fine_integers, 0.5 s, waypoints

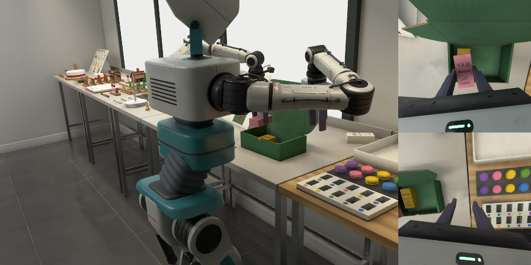R 460 -176 171, 12 5 -99, -25 -96 -8, 50. L 459 129 137, 12 2 -99, 18 -98 0, 49. Base. Camera -600 -1045 582, 51 81 -30, 83 -55 -6
46045,-17582,17133,-30426,3930,-1789,5009,45924,12928,13662,-31101,-2756,-1899,4873,0,0,0

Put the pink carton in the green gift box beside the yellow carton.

46050,-17587,17120,-30416,3926,-1781,4993,48077,6463,11494,-31362,-315,-2175,4599,1,1,1
